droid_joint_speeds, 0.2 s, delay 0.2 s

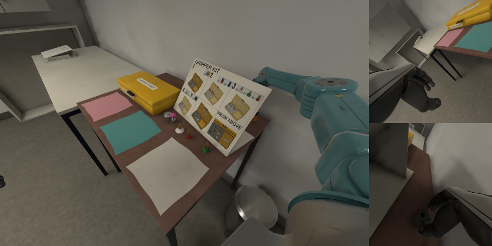R joints 91 69 -98 41 119 -43 -21, 545 -670 54, 3 10 -99, 96 -29 0, 48, tips 15 15 124, 21 78 125, 4 78 125. L joints 120 60 -111 124 55 -65 74, 526 243 152, 8 0 -100, -100 0 -8, 32, tips 15 -23 124, 22 -71 125, 4 -70 125. Torso joints 252. Base. Head -34 41. Camera 160 -48 494, 62 -42 -66, -56 -83 0

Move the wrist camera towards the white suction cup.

[-0.01, 0.01, -0.02, 0.03, 0.02, 0.03, 0.00, 0.50, 0.000, 0.000, 0.000, 0.000, 0.000, 0.000, 0.000, 0.000, 0.000, 0.00, 0.00, 0.00, 0.00, 0.00, 0.00, 0.00, 0.66, 0.000, 0.000, 0.000, 0.000, 0.000, 0.000, 0.000, 0.000, 0.000, 0.000, 0.000, 0.000, 0.00, 0.00, 0.00]
